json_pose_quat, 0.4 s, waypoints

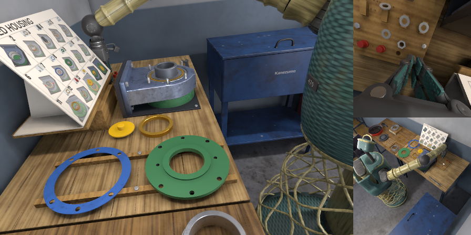R 943 -328 896, 1 0 -100, -19 98 0, 8. Base. Camera 481 559 1266, 14 -82 -55, -99 -11 -9
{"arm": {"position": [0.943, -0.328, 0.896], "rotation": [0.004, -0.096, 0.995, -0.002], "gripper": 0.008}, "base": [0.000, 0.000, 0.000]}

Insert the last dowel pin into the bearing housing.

{"arm": {"position": [0.920, -0.326, 0.994], "rotation": [0.005, -0.096, 0.995, -0.002], "gripper": 0.000}}
